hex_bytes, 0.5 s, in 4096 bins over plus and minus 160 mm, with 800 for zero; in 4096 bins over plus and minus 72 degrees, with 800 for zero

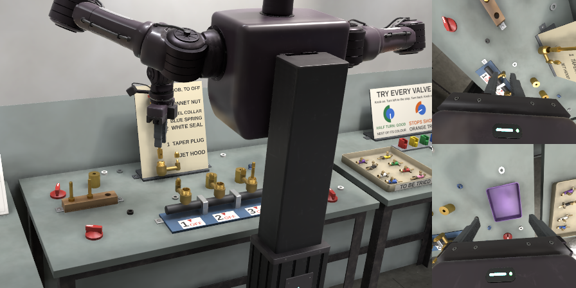R 357 722 1855, 0 100 0, 94 0 34, 110. L -119 684 1582, 1 100 0, 25 0 97, 26. Base. Camera 896, 2 40 92, 100 -6 0

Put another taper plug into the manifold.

7FE7FB7FE800800800000CF6628A287F5805666C33800800800
